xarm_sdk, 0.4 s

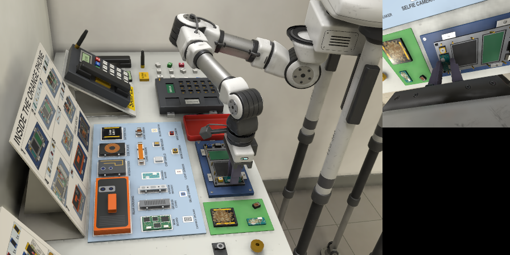R 432 337 35, 0 0 -100, 23 -97 0, 20. Base. Camera 538 1168 777, 1 -81 -58, -100 -7 7
arm.set_servo_cartesian([431.7, 336.9, 34.7, -180.0, -0.1, 13.0])
arm.set_gripper_position(152)
base.move(0.0, 0.0, 0.0)

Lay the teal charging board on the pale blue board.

arm.set_servo_cartesian([432.2, 337.0, 45.9, -179.9, -0.1, 13.0])
arm.set_gripper_position(121)
base.move(-0.1, -0.1, 0.0)
